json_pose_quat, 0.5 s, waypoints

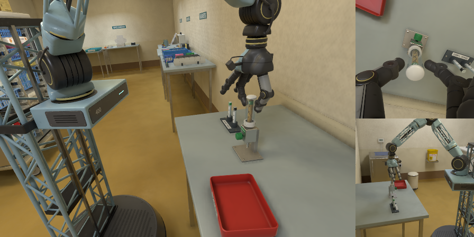R 700 0 206, 0 0 -100, -49 87 0, 40, tips 0 -33 176, 30 124 157, 0 30 177, -30 121 160. Camera 564 -643 462, -16 89 -43, 99 14 -8
{"arm": {"position": [0.700, 0.000, 0.206], "rotation": [0.001, -0.252, 0.968, 0.001], "gripper": 0.040, "thumb": [0.000, -0.033, 0.176], "index": [0.030, 0.124, 0.157], "middle": [0.000, 0.030, 0.177], "ring": [-0.030, 0.121, 0.160]}}

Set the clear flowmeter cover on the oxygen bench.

{"arm": {"position": [0.700, 0.000, 0.207], "rotation": [0.000, 0.230, 0.973, 0.002], "thumb": [0.000, -0.033, 0.175], "index": [0.030, 0.125, 0.157], "ring": [-0.030, 0.124, 0.157]}}
